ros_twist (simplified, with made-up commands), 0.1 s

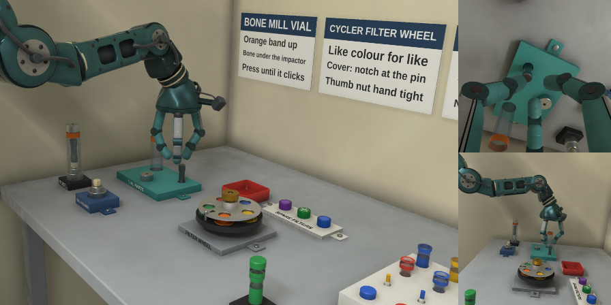R 620 -118 930, -1 1 -100, -89 46 1, 26, tips 0 -21 152, 19 11 152, -19 11 152. Camera -219 -657 1230, 86 43 -28, 46 -89 5

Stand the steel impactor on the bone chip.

twist: {linear: {x: 0.027, y: -0.017, z: -0.063}, angular: {x: -0.03, y: 0.00, z: -0.02}}
gripper: {position: 0.026}
thumb: {thumb_x: 0.000, thumb_y: 0.000, thumb_z: 0.000}
index: {index_x: 0.000, index_y: 0.000, index_z: 0.000}
middle: {middle_x: 0.000, middle_y: 0.000, middle_z: 0.000}
